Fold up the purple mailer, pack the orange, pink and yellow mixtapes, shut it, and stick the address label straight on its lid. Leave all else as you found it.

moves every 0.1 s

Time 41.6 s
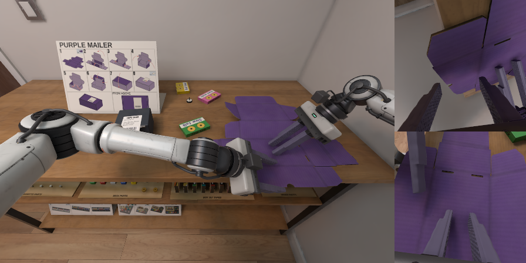C543 R567604338447584502502499600029e623548265 L560601310583554515500474597069e429554306 E506543

L500514508
L500508510e500497501
L500503511e501492502
L500495508e500490502
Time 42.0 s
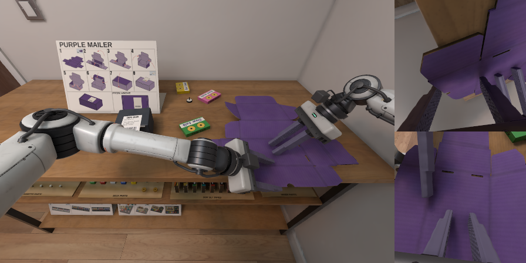C543 R567603338447584502502499600029e623548265 L560604313583554514500475597071e430554307 E506543

L500488509501499500490e499488502
L500482511e498486502
L500479514500499501469e501479503
L500477517498498504500e505467504
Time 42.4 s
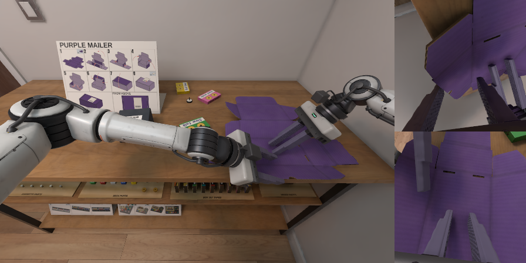C543 R567604339447585503502498600029e623549265 L560597314583555513501476597061e430547308 E506543

R500514496e500505499 L501480522495497507469e512458503
Re501501498 L502497524490496511500
L504512520487496513500
L503522513487498510500
